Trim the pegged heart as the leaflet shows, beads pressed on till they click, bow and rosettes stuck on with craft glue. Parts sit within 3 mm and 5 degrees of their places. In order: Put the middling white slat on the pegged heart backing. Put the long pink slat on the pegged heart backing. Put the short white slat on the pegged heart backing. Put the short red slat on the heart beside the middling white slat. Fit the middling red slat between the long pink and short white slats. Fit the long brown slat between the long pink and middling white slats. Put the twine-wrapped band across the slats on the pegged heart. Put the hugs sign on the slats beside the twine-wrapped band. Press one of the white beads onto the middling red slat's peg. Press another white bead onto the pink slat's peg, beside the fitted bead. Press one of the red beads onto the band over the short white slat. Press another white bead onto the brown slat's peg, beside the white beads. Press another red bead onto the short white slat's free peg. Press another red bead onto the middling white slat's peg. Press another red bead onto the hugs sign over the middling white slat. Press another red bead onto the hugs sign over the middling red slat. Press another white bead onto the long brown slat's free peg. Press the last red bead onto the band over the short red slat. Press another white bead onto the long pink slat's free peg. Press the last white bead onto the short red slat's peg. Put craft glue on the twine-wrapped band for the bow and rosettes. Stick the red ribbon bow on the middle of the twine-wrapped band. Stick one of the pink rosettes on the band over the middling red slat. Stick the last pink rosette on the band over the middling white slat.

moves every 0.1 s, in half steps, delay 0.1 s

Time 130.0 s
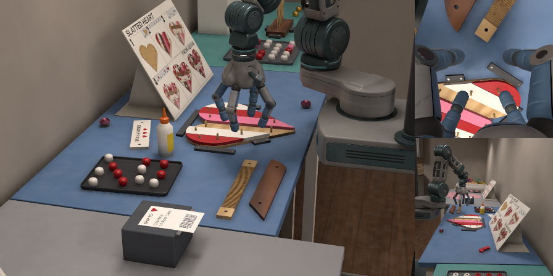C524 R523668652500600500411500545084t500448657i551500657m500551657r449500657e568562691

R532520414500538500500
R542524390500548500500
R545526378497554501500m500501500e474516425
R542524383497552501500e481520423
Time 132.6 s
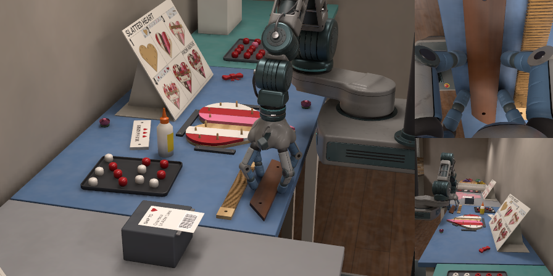C524 R537690613500600500453500588076t500452658i547500657m500547658r453500658e556572658

Rt500505500m500495500
R500502500t500506500i499500500m500494500
Rt500505498i492500498m500492498r508500498
Rt500516495i476500493m500476492r524500493
Rt500525490i462500485m500461483r538500484
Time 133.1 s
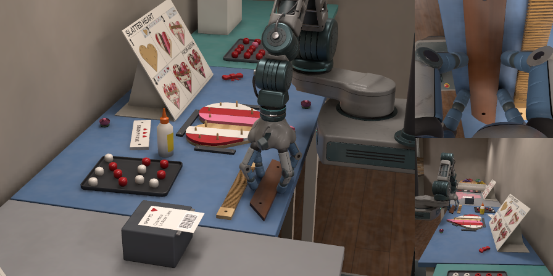C524 R537690613500600500452500588068t500457657i545500657m500544658r455500657e556572658

Rt500526490i462500484m500459481r538500483
Rt500523492i466500485m500464484r534500485
Rt500524491i465500484m500463483r535500484
Ri464500483m500462482r536500483
Rt500525490i463500482m500462481r537500482
R500504500
R500494500
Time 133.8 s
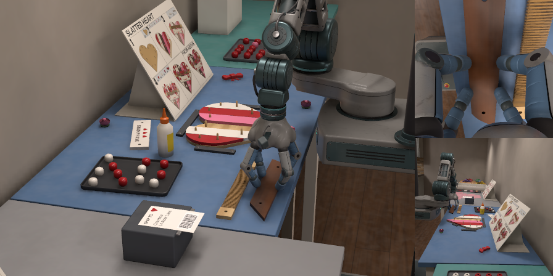C524 R537690613499600500453500588056t500462656i538500656m500538656r462500656e556572658

R499478504
R496452516500492500500
R492438536500480500500
R483452575500458500500
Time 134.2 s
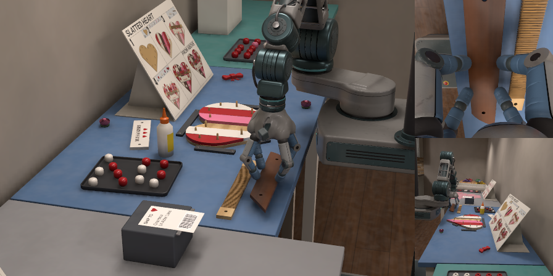C524 R537683615499600500449500586056t500462656i538500656m500538656r462500656e557570662

R474478608501438498500
R468492627501428498500
R468494629500426500500
R468494629502424501500
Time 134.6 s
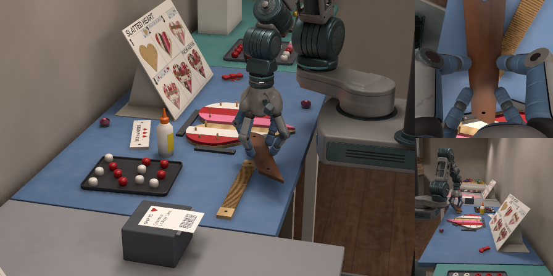C524 R531678638500600499417501556056t500462656i538500656m500538656r462500656e562565679

R468494629502424501500
R468494629503426499500
R470494630503426499500
R470494628502426501500
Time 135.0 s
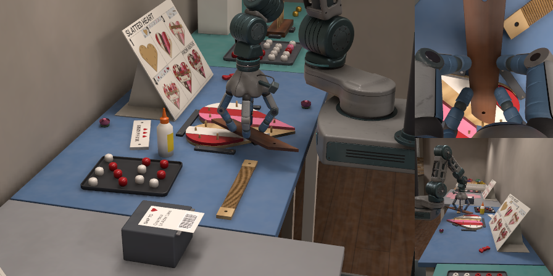C524 R525677665500600499400500505056t500462656i538500656m500538656r462500656e568563693

R470496624500428500500
R471504609502438501500
R477514585502450501500
R485522548502470501500
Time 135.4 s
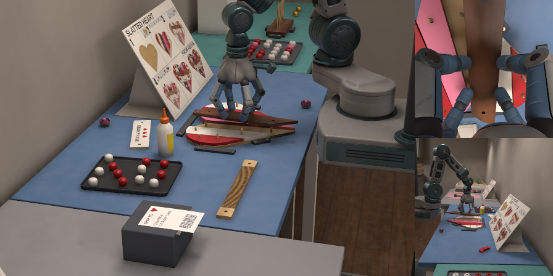C524 R519677689500600499409500458056t500462656i538500656m500538656r462500656e571563701

R493526517
hold
R501506498
hold
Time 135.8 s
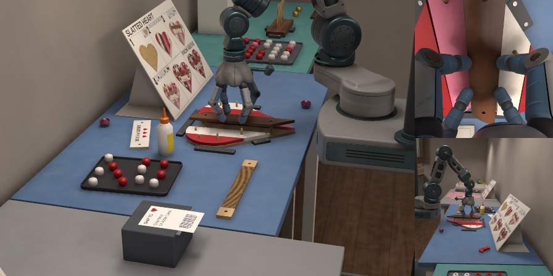C524 R518681693501600500413500450056t500462656i538500656m500538656r462500656e567564702

hold
hold
R499502497500498500500
R499504497500496500500
R499508497500496500500
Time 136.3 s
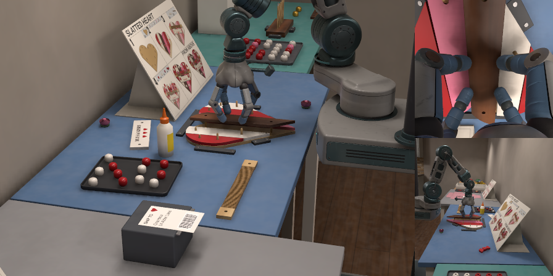C524 R518682693500600500414500450056t500462656i538500656m500538656r462500656e567564702

R501510498
R501510498
R500510500
R500512500
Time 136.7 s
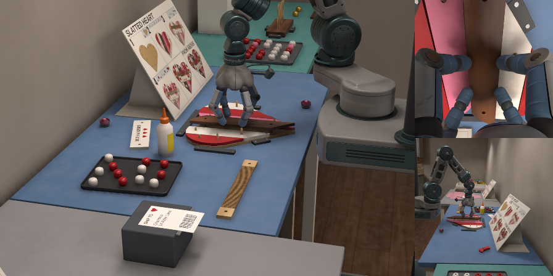C524 R518684692500600500414500448056t500462656i538500656m500538656r462500656e565565701

R500512500
R500510500
R500506500
hold
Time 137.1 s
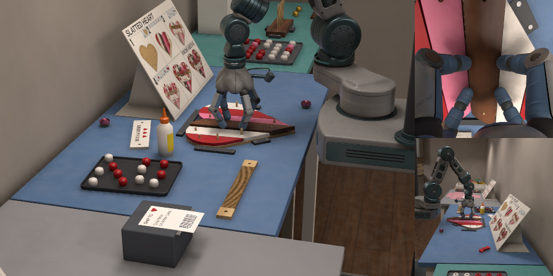C524 R518686692500600500414500448056t500462656i538500656m500538656r462500656e563565701

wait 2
Rt500518494i472500489m500471488r529500489
Rt500502499i492500498m500492497r508500498
Rt500490501i509500501m500509501r491500501
Rt500488502i512500502m500513502r488500502
Rt500487502i514500502m500515502r486500502
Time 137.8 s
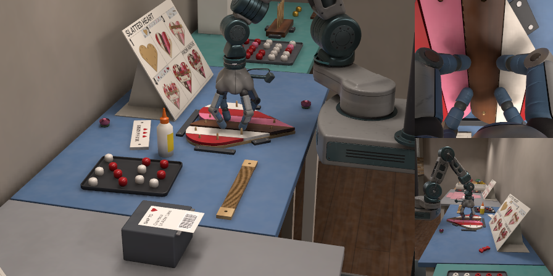C524 R518686692500600500414500448062t500458656i540500656m500539656r460500656e563565701

Rt500494501i507500501m500508501r493500501
Rt500499500m500502500
hold
R500488500
R501472498t500505500i495500500m500495500r505500500
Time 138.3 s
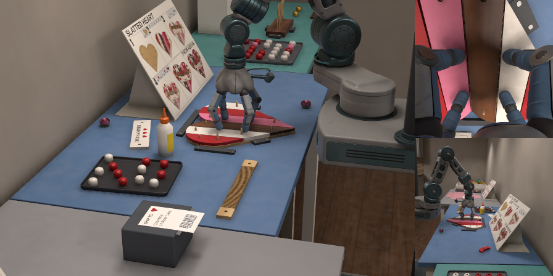C524 R518686692500600500414500448081t500450658i550500658m500550658r450500658e563565701

R500446489500506500500
R500428472500516500500t500502499i497500499m500496499r504500499
R504444431500540500500t500509498i485500497m500485497r515500497
R508476389500566500500t500503499i495500499m500495499r505500499
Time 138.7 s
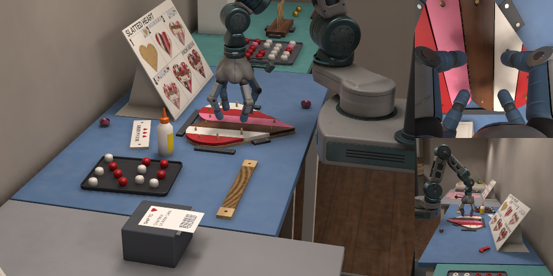C524 R518676690500600500412500453073t500454657i546500658m500546658r454500658e571563701

R509500364501578498500t500508499i488500498m500488498r512500498
R509508359499582497500t500497501i506500501m500506501r494500501e463508453
R508508361498584499500
R510508362497584501500
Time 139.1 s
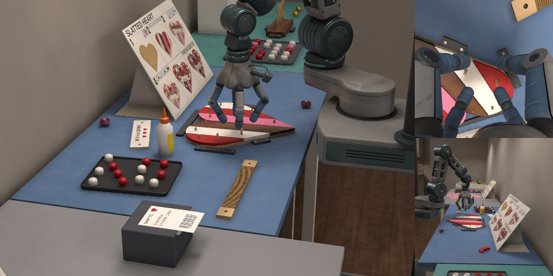C524 R519674664500600501400500503057t500460656i537500656m500537656r463500656e567563693

R509508359497582501500i504500501
R510510362498582499500
R509508374498576499500
R507506391500566500500
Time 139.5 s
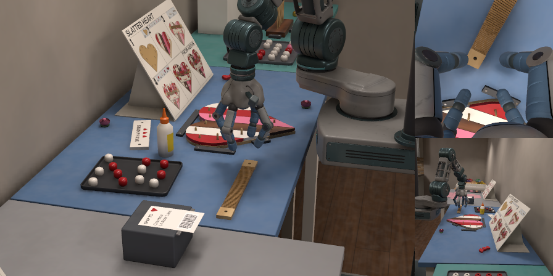C524 R521675635500600500419500559069t500456657i544500657m500544657r456500657e558565678

R504504420499548502500
R502504451497530501500
R502502479497514501500
hold
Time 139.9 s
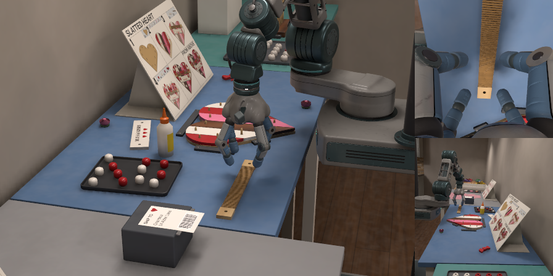C524 R522676618500600501446500584069t500456657i545500657m500544657r456500657e553568666

hold
R500500500
hold
R500504500
R497512501
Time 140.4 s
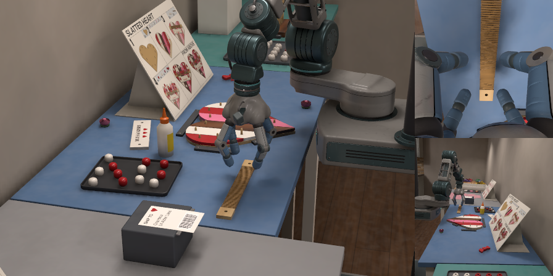C524 R522676617500600500448500585069t500456657i545500657m500544657r456500657e553568666

R495524502500502500500
R491542501501504498500
R491550501
R491546501500502500500
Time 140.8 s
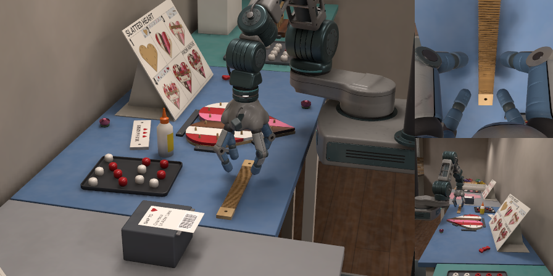C524 R522681617500600500449500586069t500456657i545500657m500544657r456500657e551570663

R495534502t500504500i495500500m500496500r504500500
R497524501
R500516500t500504500i495500500m500496500r504500500
Ri496500499m500497500r503500500
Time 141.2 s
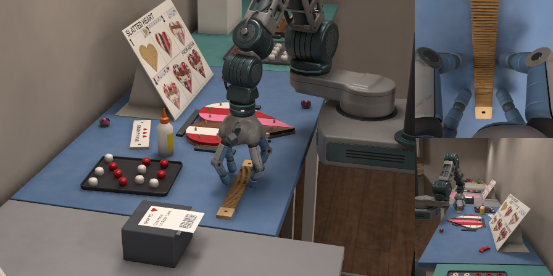C524 R520689617500600500450500586064t500459657i542500657m500542657r458500657e548573659

Rt500507498i488500497m500489497r511500497
Rt500501500i497500500m500498500r502500500
Rt500506499i491500498m500491498r509500498
Rt500497502i505500502m500504502r496500502
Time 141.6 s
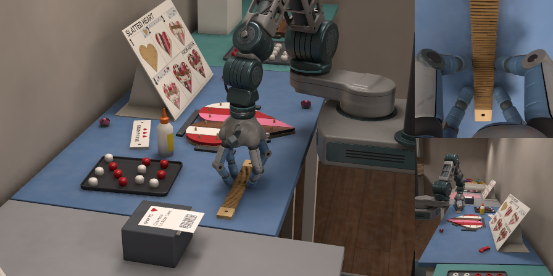C524 R520690617500600500450500586052t500464656i534500656m500535656r465500656e548573658

Rt500502501i503500501m500499501
R499500502t500501500i497500500m500498500r503500500
Rt500505498i491500498m500493498r509500498
R499500502500502500500t500506498i489500497m500491497r511500497
R500500500
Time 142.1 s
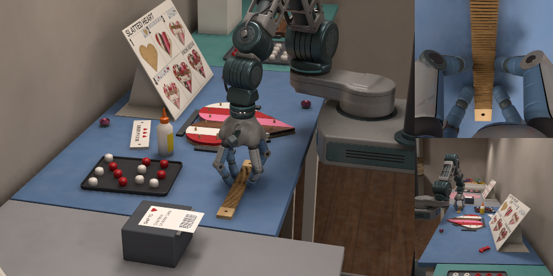C524 R520690617500600500450500586048t500466656i533500657m500533656r465500657e548573659

Rt500503499i495500498m500496499r505500498
Rt500502500i495500499m500497500r505500499
Rt500503500i495500499m500496500r505500499
R500498500i494500499m500495499r506500499
R500488500t500505499i492500498m500493498r508500498
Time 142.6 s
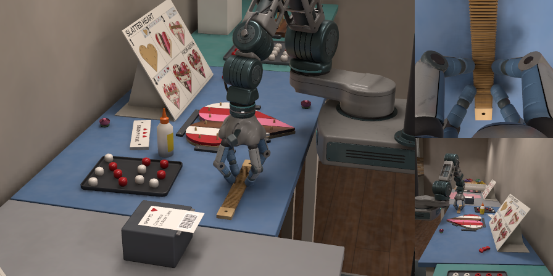C524 R520690617500600500450500587041t500469656i529500655m500529655r470500656e548573659

R500470506t500505498i491500497m500492497r509500497
R499446519i491500496m500491497r510500496
R497442546t500506498i489500496m500490496r512500496
R494460584t500507497i488500495m500489495r513500495
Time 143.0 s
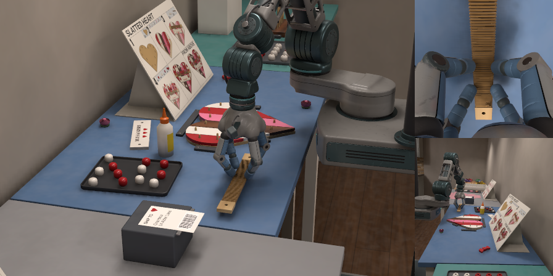C524 R520684619500600500450500587039t500470656i528500656m500528656r470500656e550570663

R493480616500498500500t500508497i487500495m500488495r514500495
R492490628i486500494m500486494r515500494
R492492628t500509496i485500493r516500493
R492492628t500510496i483500493m500484493r518500493
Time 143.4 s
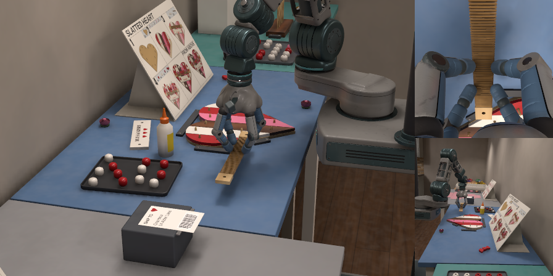C524 R519678640500600499449500586039t500470656i528500656m500528656r470500656e557565679

R492492628t500511496i482500492m500483493r519500492
R492492628t500512495i481500491m500482491r520500491
R492492628i480500491m500481491r521500491
R492492628500500500500t500513494i479500490m500479490r522500490
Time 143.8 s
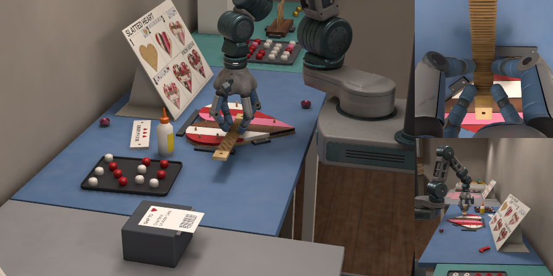C524 R517676667500600499449500586039t500470656i528500656m500528656r470500656e565563693

R493492626t500514494i478500489m500478489r523500489
R493492626i477500488r524500488
R493498616t500516493i476500487m500476488r525500487e513508538
R494508597i474500487m500475487r527500487
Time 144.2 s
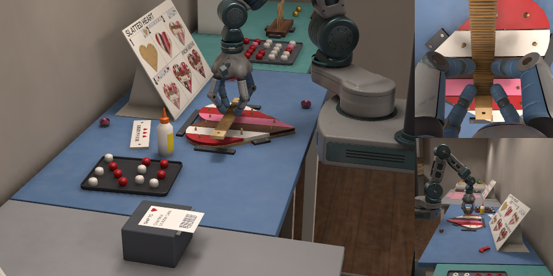C524 R516674694500600499449501586039t500470656i528500656m500528656r470500656e571563703

R497518568
R498524532t500518492i472500485m500473486r529500485
R499522508502500501500i471500484m500472484r530500484
R500512500t500519491i470500484m500471484r531500484
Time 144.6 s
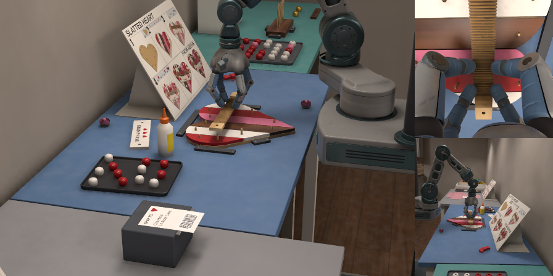C524 R515678709500600499449501586039t500470656i528500656m500528656r470500656e569565708

Rt500520491i469500483m500470483r532500483
Rt500521490i468500482m500469482r533500482
Ri467500481m500468482r534500481
Rt500522489i466500480m500467480r535500480
R500502500
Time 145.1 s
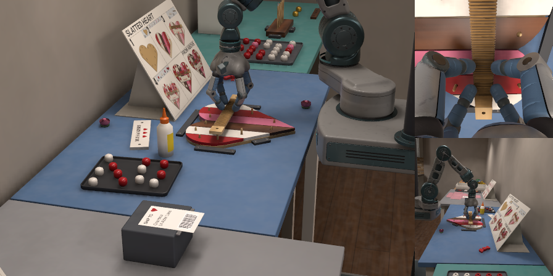C524 R515679709500600499449500586039t500470656i528500656m500528656r470500656e568565707

R502506501t500523488i465500478m500465479r536500478
R502510501
R502510501
R502512501
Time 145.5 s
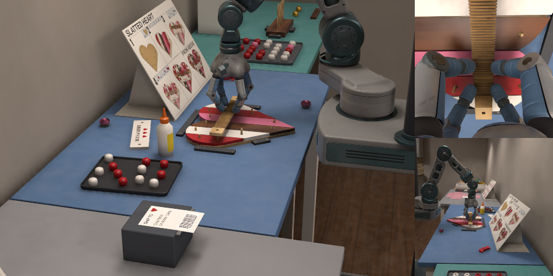C524 R515681709500600500449500586039t500470656i528500656m500528656r470500656e568565707

R500512500
R500512500
R500510500
R500510500
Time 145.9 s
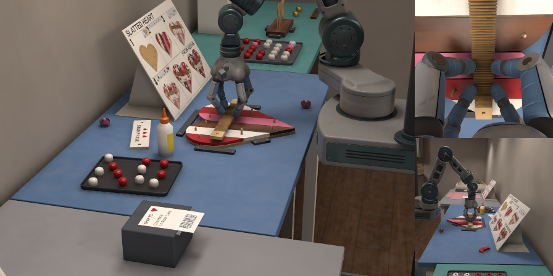C524 R515683709500600499449500586039t500470656i528500656m500528656r470500656e566566708

R500510500
R500508500
hold
hold
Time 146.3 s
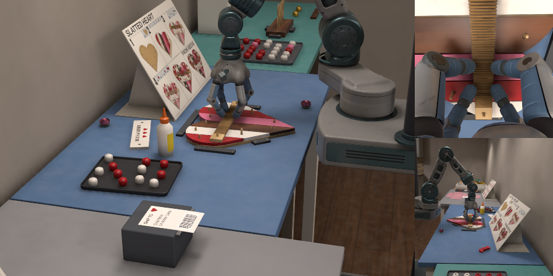C524 R515685709500600500449500586039t500470656i528500656m500528656r470500656e564567707

Rt500523489i466500480m500466480r535500480
Rt500514494i477500488m500477488r525500488
Rt500500499i498500498m500498498r504500498
Rt500490501i512500501m500512501r490500501
Rt500488502i514500502m500514502r488500502
Ri515500502m500515502r486500502
Rt500496501i507500501m500507501r493500501
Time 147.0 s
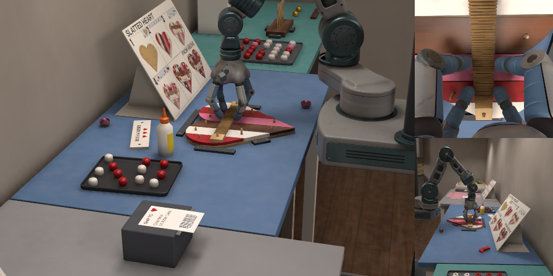C524 R515685709500600500449500586058t500461657i537500657m500537657r463500657e564567707

Ri502500500m500501500r498500500
R500498500t500501500r501500500
R500488500i499500500
R498472499t500493500i507500500m500507500r493500500
R493448497t500485500i514500500m500515500r486500500
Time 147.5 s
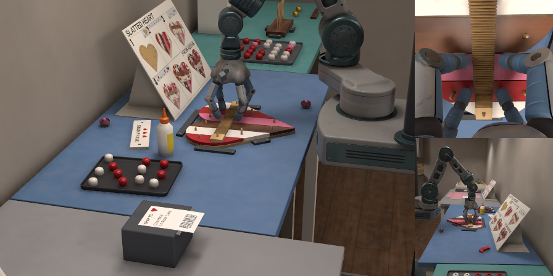C524 R515684709500600499449500586063t500459658i541500657m500541657r459500658e565566708

R478436491500496500500m500514500
R441452476500490500500
R403480461501486498500
R383500453501484498500
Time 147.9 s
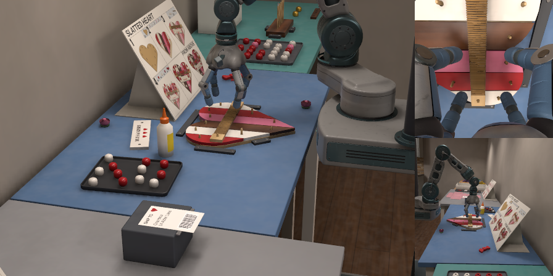C524 R510673707499600499446500584090t500445658i554500657m500554657r446500658e568565706

R381508452500482500500
R383508453500482500500
R381510452502482501500
R381510452501482503500e407552469
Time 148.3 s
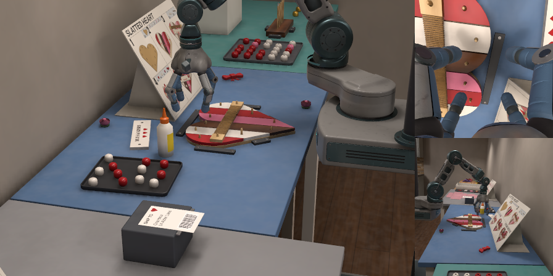C524 R485674697501600499436501577092t500444658i555500657m500555657r445500658e546571701

R387510455501482503500
R401508463499486502500
R418508467499488502500
R444506478501492503500
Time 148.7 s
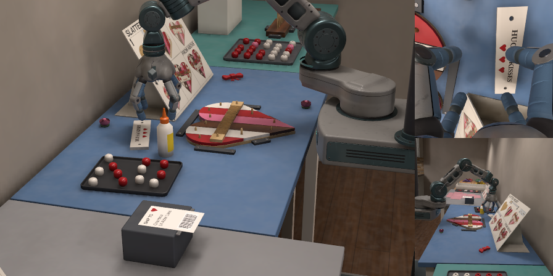C524 R462676688501600500428501569092t500444658i555500657m500555657r445500658e527582694

R467502487501494503500
R485500494
hold
hold
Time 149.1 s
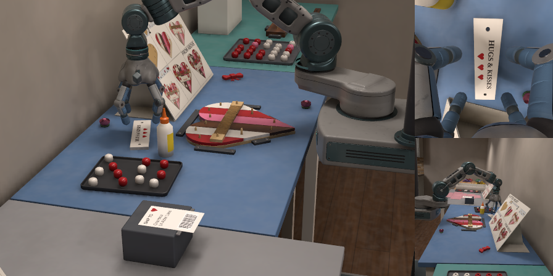C524 R454676685501600500424501565092t500444658i555500657m500555657r445500658e521586691

R500500500
hold
R499506502
R499514504500502500500
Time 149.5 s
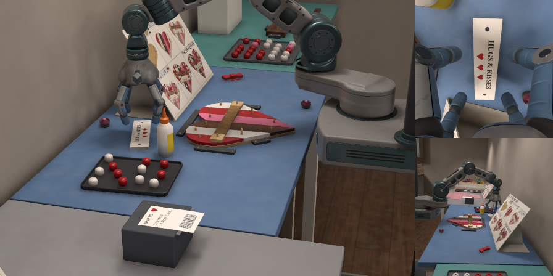C524 R454676685500600500424500565092t500444658i555500657m500555657r445500658e521586691

R497528507
R494544510500502500500
R495550513500502500500
R496546511t500501500i499500500m500499500r501500500
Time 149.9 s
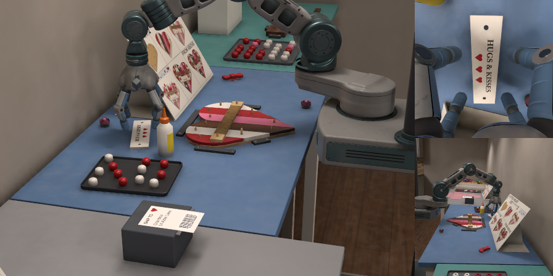C524 R453682686500600500425500566092t500444658i555500657m500555657r445500658e519589691

R497534507499502502500t500505500i495500500m500495500r505500500
R499522502
R500512500t500501500i499500500m500499500r501500500
Rt500507499i490500499m500490499r510500499
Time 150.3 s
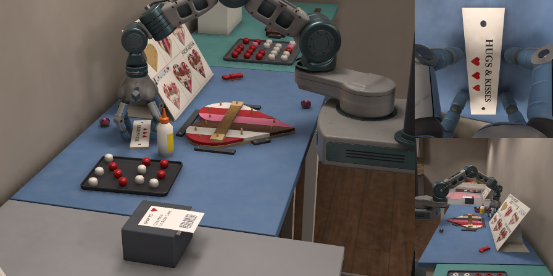C524 R452690688500600500426500567085t500448658i552500657m500552657r448500658e517592692

Rt500501500i498500500m500498500r502500500
Rt500507499i491500499m500491499r509500499
Rt500498500i503500500m500502500r497500500
Rt500505500i496500500m500496500r505500500
R502500501t500505499i492500499m500492499r509500498
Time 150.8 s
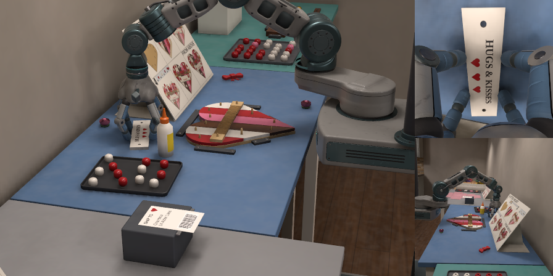C524 R452690688500600500426500567076t500452657i547500657m500547657r453500657e516592692

Rt500517496i474500493m500475493r526500492
Rt500525491i461500484m500461484r539500484
Ri465500485m500464485
R502506501501500498500t500523492i465500484m500464484r536500484
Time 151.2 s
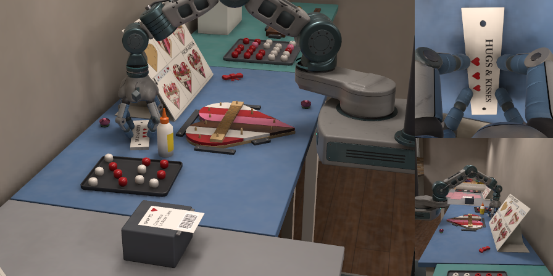C524 R452690688499600500426500567060t500460655i539500656m500539656r461500655e517592692

Rt500524492i464500484m500463484r537500484
Rt500524491i463500483m500462483r538500483
R502500501t500525491i462500482m500462482r539500482
R502488501
R503460499
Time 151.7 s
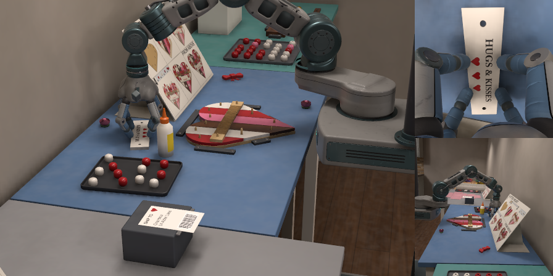C524 R452689688500600500426500567060t500460656i538500656m500539656r461500656e517592692

R504428495
R513404484500502500500
R523390470500504500500
R533382461500504500500e549452490
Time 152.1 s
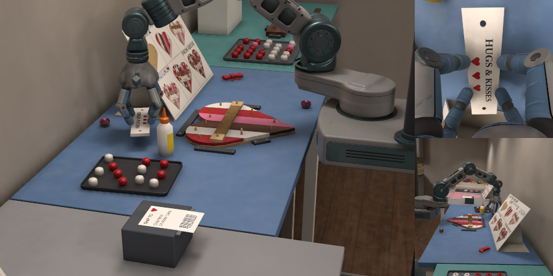C524 R454676686500600500426500568060t500460656i538500656m500539656r461500656e521586691

R540380460501504498500
R561398471499508497500
R589424482499510497500
R610466505500512500500
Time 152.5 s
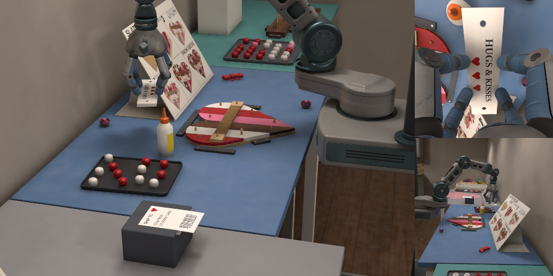C524 R462653679499600500429500570060t500460656i538500656m500539656r461500656e533575689

R617508525500514500500
R617540536499514497500
R616554540499514497500
R615556542499514497500
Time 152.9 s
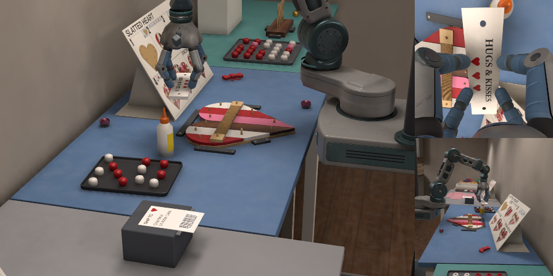C524 R486652682499600500436499577060t500460656i538500656m500539656r461500656e554566695

R615556542499512497500
R613556541498512499500
R611556540500514500500
R599554537501512498500
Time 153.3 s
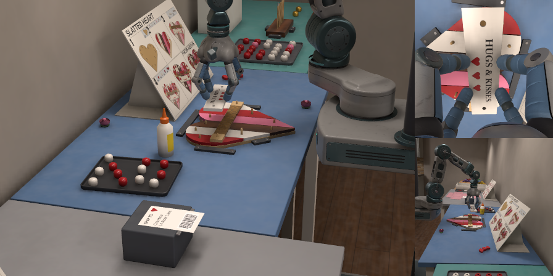C524 R509665691499600500443500582060t500460656i538500656m500539656r461500656e571562702

R581552530499508497500
R550548520498506499500
R524538510e496510509
R506524502
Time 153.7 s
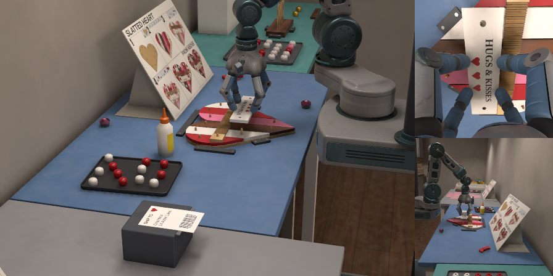C524 R526676697499600499449500586060t500460656i538500656m500539656r461500656e580562705

hold
hold
hold
hold
